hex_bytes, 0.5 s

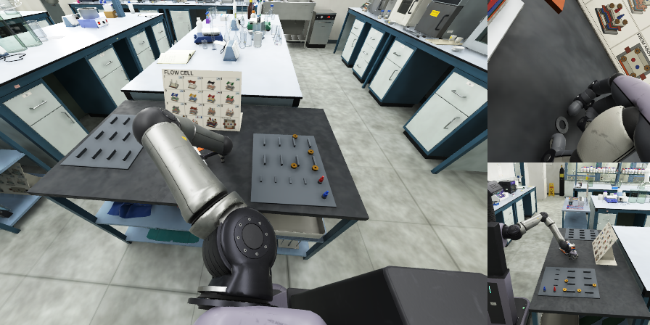R -105 606 562, 0 100 3, -18 -3 98, 15, tips 14 20 90, 14 58 92, 5 36 62, -8 34 56. Base. Head -86 49. Camera 604, 0 75 66, 100 0 0

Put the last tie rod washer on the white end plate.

7FF7FB800800800800E937FF8467FB8027C97FF800800800800800800800800800800800
